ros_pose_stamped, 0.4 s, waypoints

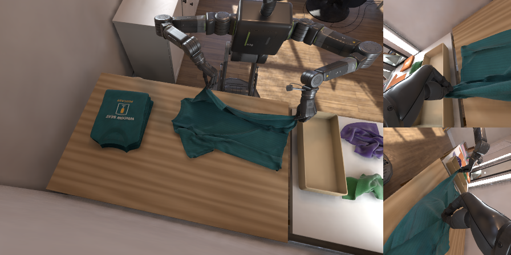R 410 -259 191, 42 -3 -91, 8 100 0, 0, tips 13 44 124, 22 49 125, 7 53 127, -13 47 122, -28 49 109. L 520 225 130, 0 1 -100, -97 -26 0, 0, tips 12 -50 122, 22 -47 124, 1 -51 127, -13 -47 122, -28 -49 110. Base. Camera 1050 -258 1070, -40 -6 -92, -13 99 -1
right_pose: {position: {x: 0.4099, y: -0.2594, z: 0.1914}, orientation: {x: 0.042, y: 0.976, z: -0.007, w: 0.213}}
right_gripper: {position: 0.0000}
right_thumb: {thumb_x: 0.0135, thumb_y: 0.0440, thumb_z: 0.1239}
right_index: {index_x: 0.0217, index_y: 0.0493, index_z: 0.1253}
right_middle: {middle_x: 0.0069, middle_y: 0.0528, middle_z: 0.1272}
right_ring: {ring_x: -0.0129, ring_y: 0.0472, ring_z: 0.1221}
right_little: {little_x: -0.0279, little_y: 0.0493, little_z: 0.1092}
left_pose: {position: {x: 0.5197, y: 0.2250, z: 0.1298}, orientation: {x: -0.793, y: 0.610, z: 0.001, w: 0.003}}
left_gripper: {position: 0.0000}
left_thumb: {thumb_x: 0.0122, thumb_y: -0.0500, thumb_z: 0.1223}
left_index: {index_x: 0.0215, index_y: -0.0467, index_z: 0.1245}
left_middle: {middle_x: 0.0011, middle_y: -0.0511, middle_z: 0.1266}
left_ring: {ring_x: -0.0125, ring_y: -0.0471, ring_z: 0.1215}
left_little: {little_x: -0.0278, little_y: -0.0486, little_z: 0.1095}
base: {forward: 0.0000, left: 0.0000, turn_left: 0.000}

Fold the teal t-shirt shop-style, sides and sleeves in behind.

right_pose: {position: {x: 0.4099, y: -0.2594, z: 0.1914}, orientation: {x: 0.039, y: 0.977, z: -0.005, w: 0.210}}
right_thumb: {thumb_x: 0.0195, thumb_y: 0.0789, thumb_z: 0.1036}
right_index: {index_x: 0.0185, index_y: 0.0285, index_z: 0.1147}
right_middle: {middle_x: 0.0049, middle_y: 0.0388, middle_z: 0.1195}
right_ring: {ring_x: -0.0128, ring_y: 0.0474, ring_z: 0.1220}
right_little: {little_x: -0.0278, little_y: 0.0495, little_z: 0.1091}
left_pose: {position: {x: 0.5192, y: 0.2235, z: 0.1294}, orientation: {x: -0.793, y: 0.610, z: 0.001, w: 0.003}}
left_thumb: {thumb_x: 0.0198, thumb_y: -0.0798, thumb_z: 0.1042}
left_index: {index_x: 0.0182, index_y: -0.0279, index_z: 0.1149}
left_middle: {middle_x: 0.0044, middle_y: -0.0392, middle_z: 0.1198}
base: {forward: -0.0001, left: 0.0000, turn_left: 0.000}
